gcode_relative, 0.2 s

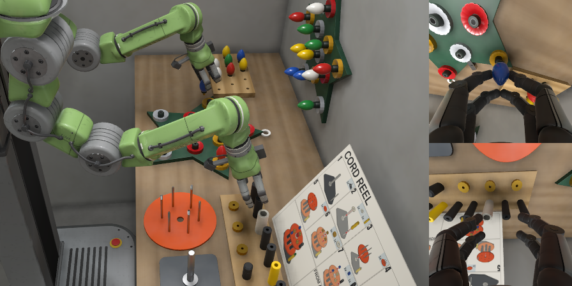R 541 -270 971, 34 0 -94, 0 100 0, 61, tips 18 -38 147, 18 38 147, -18 38 147, -18 -38 146. L 486 217 950, 33 11 -94, -31 95 0, 22, tips 18 19 146, 18 -19 146, -18 -7 142, -18 7 143. Base. Camera 292 -1079 1879, 13 73 -67, 99 -12 6

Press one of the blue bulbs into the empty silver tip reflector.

T1 G91 G1 X-0.2 Y-0.3 Z0.1 A0.0 B0.0 C0.0 S60.7
T2 G91 G1 X-44.3 Y-17.6 Z0.0 A-0.4 B0.0 C8.3 S7.3
